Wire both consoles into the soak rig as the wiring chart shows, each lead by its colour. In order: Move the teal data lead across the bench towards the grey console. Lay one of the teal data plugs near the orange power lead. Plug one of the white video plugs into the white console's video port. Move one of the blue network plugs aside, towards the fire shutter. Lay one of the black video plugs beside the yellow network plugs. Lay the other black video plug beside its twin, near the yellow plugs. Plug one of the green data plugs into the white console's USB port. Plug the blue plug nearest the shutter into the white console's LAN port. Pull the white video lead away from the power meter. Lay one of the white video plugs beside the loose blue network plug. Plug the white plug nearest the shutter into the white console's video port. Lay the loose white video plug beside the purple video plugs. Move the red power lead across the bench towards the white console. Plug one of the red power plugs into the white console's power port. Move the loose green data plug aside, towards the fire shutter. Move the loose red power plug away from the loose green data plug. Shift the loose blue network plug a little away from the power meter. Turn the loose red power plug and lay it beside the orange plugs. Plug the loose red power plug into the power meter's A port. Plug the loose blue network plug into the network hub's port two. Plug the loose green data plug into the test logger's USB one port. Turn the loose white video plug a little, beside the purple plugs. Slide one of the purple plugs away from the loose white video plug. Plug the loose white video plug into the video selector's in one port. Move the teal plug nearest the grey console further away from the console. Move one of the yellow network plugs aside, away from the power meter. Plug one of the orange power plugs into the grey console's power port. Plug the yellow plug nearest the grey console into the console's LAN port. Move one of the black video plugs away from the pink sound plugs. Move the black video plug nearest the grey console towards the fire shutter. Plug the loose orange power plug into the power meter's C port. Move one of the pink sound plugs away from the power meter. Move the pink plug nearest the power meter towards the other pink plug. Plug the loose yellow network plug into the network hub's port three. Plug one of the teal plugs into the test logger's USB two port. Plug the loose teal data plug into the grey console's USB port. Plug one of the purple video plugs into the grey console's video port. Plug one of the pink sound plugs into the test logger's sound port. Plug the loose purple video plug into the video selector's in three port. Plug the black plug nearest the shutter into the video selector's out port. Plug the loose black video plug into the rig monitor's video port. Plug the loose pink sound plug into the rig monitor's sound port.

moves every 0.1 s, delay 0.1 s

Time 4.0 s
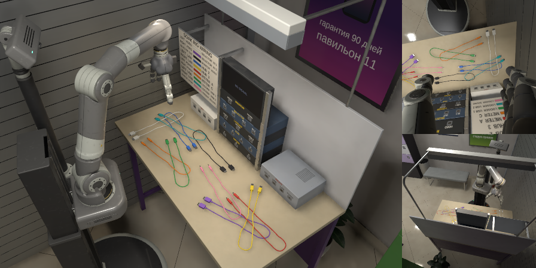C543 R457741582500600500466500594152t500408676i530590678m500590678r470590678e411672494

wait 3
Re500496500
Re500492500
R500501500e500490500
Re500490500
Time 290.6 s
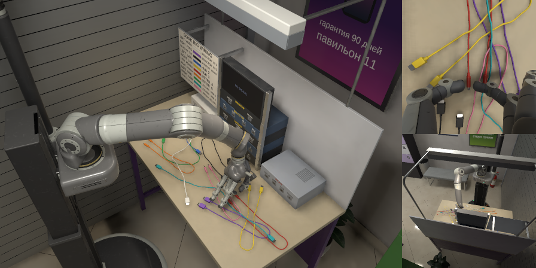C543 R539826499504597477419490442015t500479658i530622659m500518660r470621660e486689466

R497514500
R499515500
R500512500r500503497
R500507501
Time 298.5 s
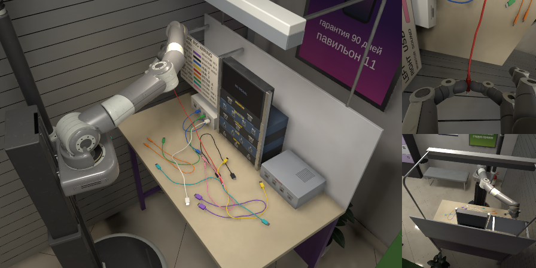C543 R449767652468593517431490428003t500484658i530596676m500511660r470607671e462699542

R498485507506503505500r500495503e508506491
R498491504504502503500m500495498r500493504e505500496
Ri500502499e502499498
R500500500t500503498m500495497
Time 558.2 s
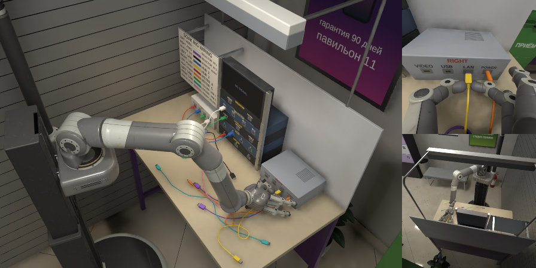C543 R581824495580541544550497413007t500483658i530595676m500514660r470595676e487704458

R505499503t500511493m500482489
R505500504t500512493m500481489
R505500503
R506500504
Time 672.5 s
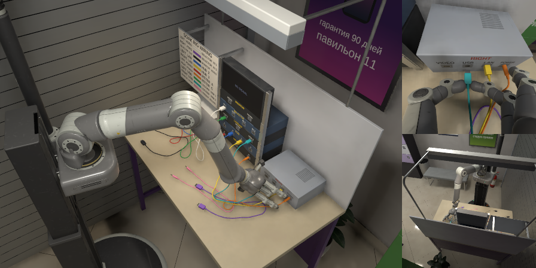C543 R572823505565571528547491412008t500481658i530595676m500513661r470595676e485685474

R504499498
R504499501
R504500504
R505500503500499500500
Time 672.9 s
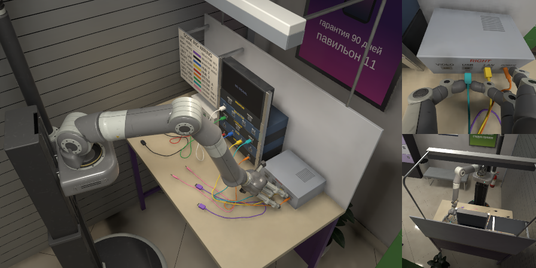C543 R573822505565569532549494413008t500481658i530595676m500513661r470595676e486686469

R504500502
R503500502
hold
R502499502
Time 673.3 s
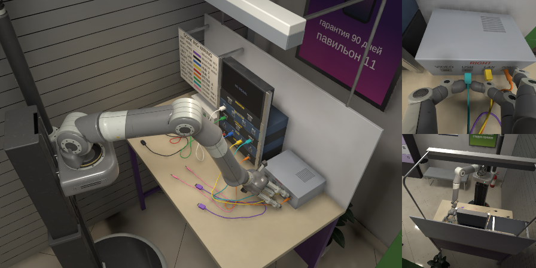C543 R574823506564570532549494413008t500481658i530595676m500513661r470595676e486687468

hold
hold
R501500501505498494500t500512494m500482490
R501501500510497488500t500512493m500481488
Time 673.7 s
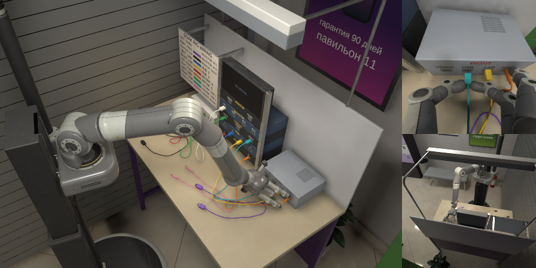C543 R574822506565569533550495413008t500481658i530595676m500513661r470595676e486687468

R501502499510497486500t500513493
R502501500509498486500m500480488
R502501501509499486500e500530479
R502501501509499487500
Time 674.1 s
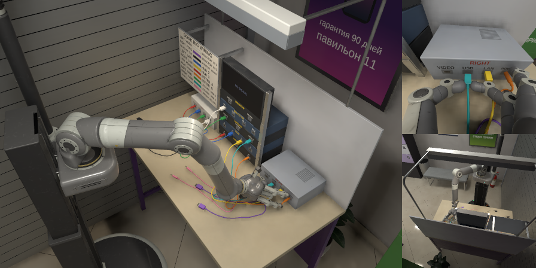C543 R575823506576549543551497414008t500482659i530595676m500513661r470595676e486697457

R504500502506499491500
R505499503
R506499504
R508499505
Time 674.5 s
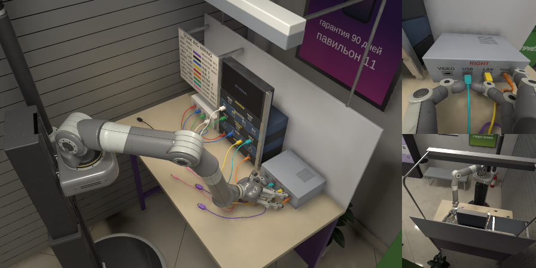C543 R575823506580539546550498414008t500482659i530595676m500513661r470596675e486706452

R509499505
R509499506
R509499507
R510499508
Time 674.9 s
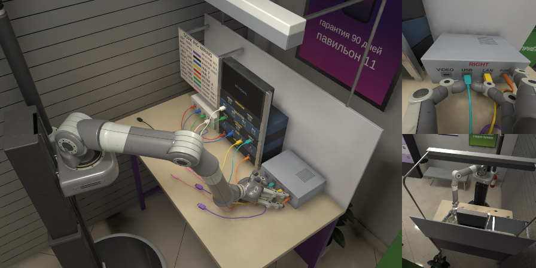C543 R576823506580539545550498413008t500482658i530595676m500513661r470596675e486706452

hold
hold
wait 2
R506499504t500511494i500503499m500483490r500501500
R504499502t500504496i500514493m500493494r500512494
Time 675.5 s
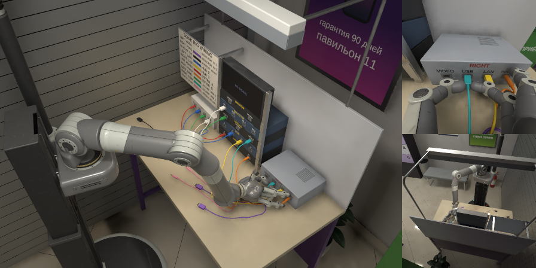C543 R576823507580539545550498413008t500481658i530595676m500513661r470596675e486706453

R501500501t500497499i500518490m500505498r500520488
R498500499t500494500i500521486m500510500r500520486
R493499496t500493501i500518487m500511501r500519486
R489497492i500511492r500516487
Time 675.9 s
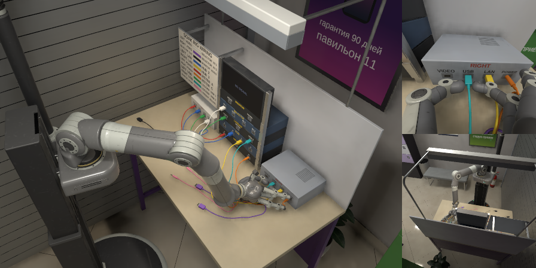C543 R576823507580538546551498414017t500478658i530616664m500518659r470616663e486707452

R486496490t500498500i500506495m500505501r500507494
R485494489m500501500r500500499
R484489490m500499500r500498502
R485483490
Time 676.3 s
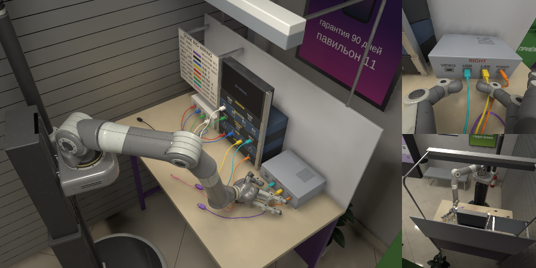C543 R569820502580538546551497414026t500475658i530624657m500524660r470625656e485703448

R487479491e494475493
R489478493m500499500
R494487496
R498496499
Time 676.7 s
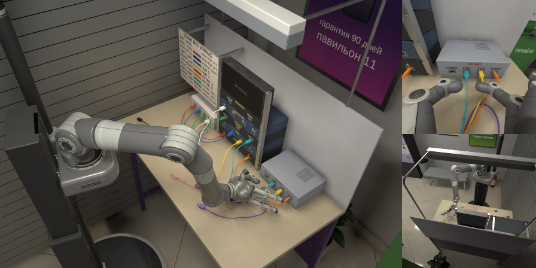C543 R564811499580538546551497414025t500475658i530625657m500523660r470625657e482693444

hold
hold
R491490496
R482479492
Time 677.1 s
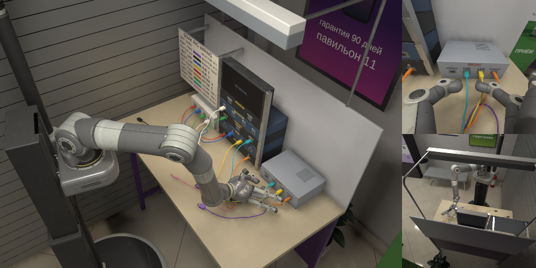C543 R563811499580538546551498414024t500475658i530625657m500523660r470625657e482692444

R473474490499495501500
R466475490498490502500
R465481491498486502500e485470491
R466488492498482502500
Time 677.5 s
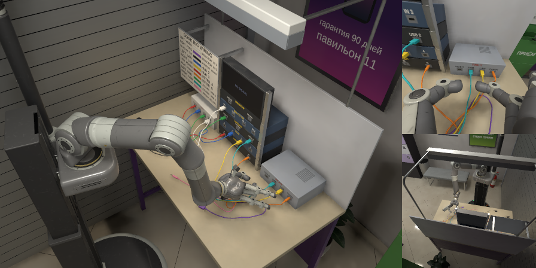C543 R550800494575541552559497419024t500475658i530625657m500523660r470625657e476680439

R465494493497481502500
R463497493496481502500
R463499495496481502500
R465500496496481502500
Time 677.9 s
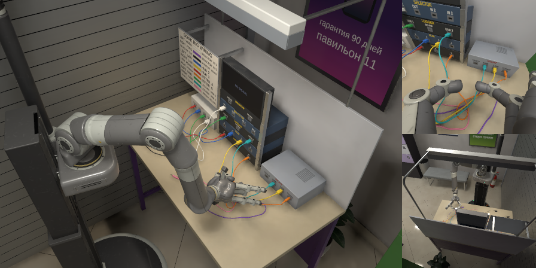C543 R534797492557546568578495438024t500475658i530625657m500523660r470625657e471671436

R468501497496480502500
R471501499496480502500
R474500500496481501500
R477500501496481501500
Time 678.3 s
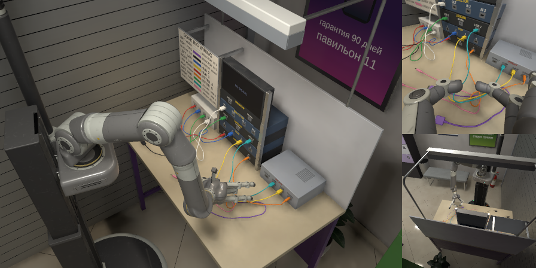C543 R520797491535551578593493463024t500475658i530625657m500523660r470625657e470667438

R480501502496481501500
R483501504496481500500
R485500506496481500500
R487500506495481500500
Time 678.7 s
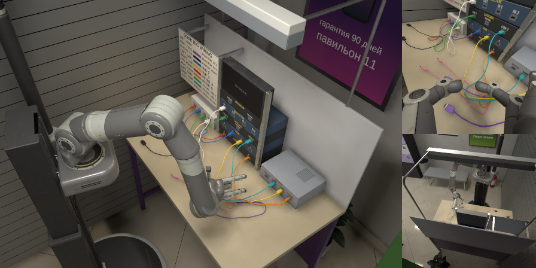C543 R511798493513556582599491490024t500475658i530625657m500523660r470625657e471665443

R488500508496481499500
R489501510496481498500
R490501512496481498500
R490500514496482499500
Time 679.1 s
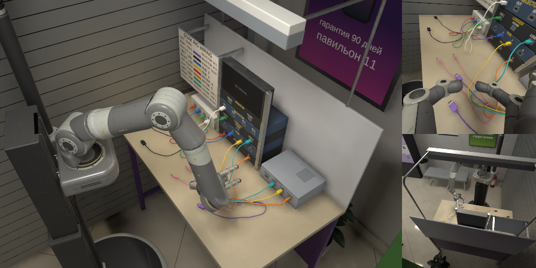C543 R505798496491561579598489519024t500475658i530625657m500523660r470625657e474665451

R491500515496482498500
R492501516497482497500
R494505516497482498500
R495512516497482498500
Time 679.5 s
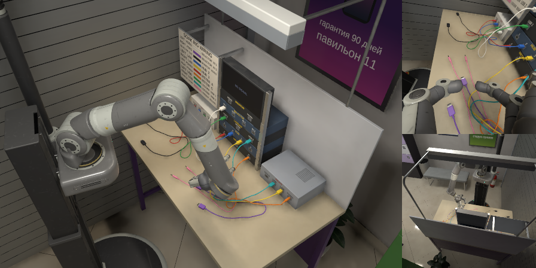C543 R501798503473565571588488546024t500475658i530625657m500523660r470625657e476665462

R497523515497483497500
R497534514498486497500
R499541511499492498500
R501543507
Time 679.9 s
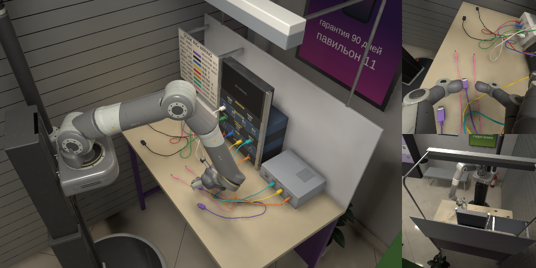C543 R499810509459569560574487566024t500475658i530625657m500523660r470625657e481673472

R501537504
R501528502
R501515501
hold
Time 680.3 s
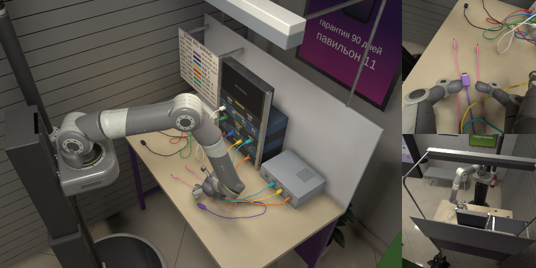C543 R499825511459569560574487566024t500475658i530625657m500523660r470625657e486687474

hold
R500500500
R500501500499499500500
R499506501499496500500e501505501
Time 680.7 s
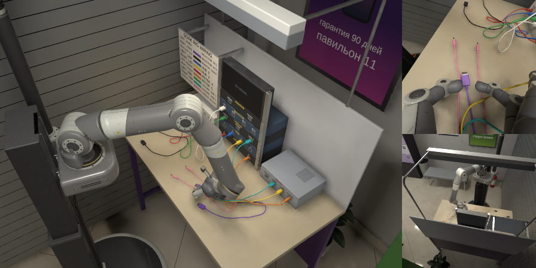C543 R499826511459569560574487566024t500475658i530625657m500523660r470625657e486688474

R498511502500494500500e502511503
R499512500500496500500e503513503
R500511499
R500509500
